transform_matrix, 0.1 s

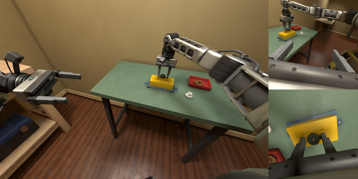R 583 -353 87, 0 0 -100, 59 81 0, 44. L 429 110 215, -21 -97 -15, -97 22 -5, 110. Camera 121 -24 423, 73 -21 -65, -28 -96 0
right matrix: -0.809 0.588 0.002 0.583 0.588 0.809 0.000 -0.353 -0.001 0.001 -1.000 0.087; gripper: 0.044
left matrix: -0.081 -0.975 -0.208 0.429 -0.139 0.218 -0.966 0.110 0.987 -0.049 -0.153 0.215; gripper: 0.110

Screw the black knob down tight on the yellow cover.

right matrix: -0.834 0.551 0.001 0.583 0.551 0.834 0.000 -0.353 -0.001 0.000 -1.000 0.087
